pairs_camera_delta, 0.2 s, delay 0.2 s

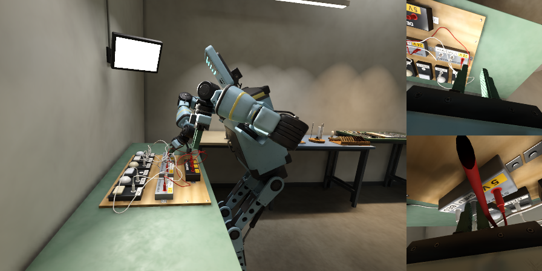R -216 116 1288, -63 66 40, -39 17 -91, 10. L -30 35 777, -25 95 17, 15 21 -96, 27. Base. Camera 443, 5 -98 -21

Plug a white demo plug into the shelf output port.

R: position x=+0 y=+0 z=+0 rotation rx=+0.1 ry=+0.0 rz=+0.1 grip=+17 | L: position x=+0 y=+1 z=+0 | base forward=+0 left=+0 turn_left=+0.0
